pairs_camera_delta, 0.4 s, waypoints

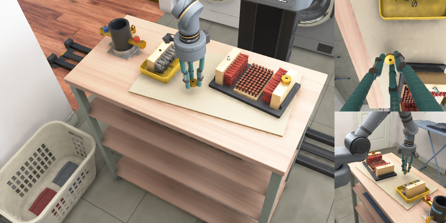R 90 -105 1225, 11 62 77, -14 -76 63, 31. Base. Camera 961, -10 -62 -78

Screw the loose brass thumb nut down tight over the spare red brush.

position x=+19 y=-63 z=-57 rotation rx=-0.2 ry=-3.9 rz=-4.3 grip=-6 | base forward=+0 left=-1 turn_left=+0.0
